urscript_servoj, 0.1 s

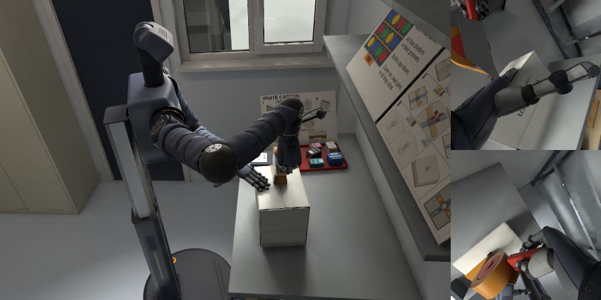R joints 132 70 -124 113 106 -92 128, 432 -314 410, -4 60 -80, -1 -80 -60, 15, tips 20 26 124, 22 57 125, 5 56 124, -13 51 118, -16 27 82. L joints 19 15 -72 116 1 -55 26, 332 -145 159, 19 -27 -94, -53 78 -33, 96, tips 122 -4 33, 27 -148 91, 3 -159 95, -18 -149 92, -38 -124 84. Torso joints 902. Base. Camera 86 -1143 1095, 14 81 -57, 97 -22 -8
servoj([2.3012, 1.2156, -2.1606, 1.9693, 1.8481, -1.6104, 2.2425]) # right
rq_move(215) # right
set_thumb([0.020, 0.026, 0.124]) # right
set_index([0.022, 0.057, 0.125]) # right
set_middle([0.005, 0.056, 0.124]) # right
set_ring([-0.013, 0.051, 0.118]) # right
set_little([-0.016, 0.027, 0.082]) # right
servoj([0.3389, 0.2572, -1.2526, 2.0179, 0.0262, -0.9514, 0.4536]) # left
rq_move(0) # left
set_thumb([0.122, -0.004, 0.033]) # left
set_index([0.027, -0.148, 0.091]) # left
set_middle([0.003, -0.159, 0.095]) # left
set_ring([-0.018, -0.149, 0.092]) # left
set_little([-0.038, -0.124, 0.084]) # left
set_torso([0.902])
set_base([0.000, 0.000, 0.0000])

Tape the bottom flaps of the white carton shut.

servoj([2.2925, 1.3997, -2.1613, 1.9289, 1.8012, -1.6261, 2.0639]) # right
rq_move(255) # right
set_thumb([0.021, 0.072, 0.101]) # right
set_index([0.019, 0.034, 0.113]) # right
set_middle([0.005, 0.047, 0.119]) # right
set_ring([-0.011, 0.046, 0.114]) # right
set_little([-0.014, 0.027, 0.082]) # right
servoj([0.3559, 0.2443, -1.2601, 1.9869, 0.0663, -0.9833, 0.4436]) # left
set_thumb([0.123, -0.003, 0.034]) # left
set_index([0.027, -0.135, 0.105]) # left
set_middle([0.018, -0.144, 0.110]) # left
set_ring([-0.016, -0.137, 0.106]) # left
set_little([-0.044, -0.127, 0.079]) # left
set_torso([0.901])
set_base([0.000, 0.000, -0.0007])
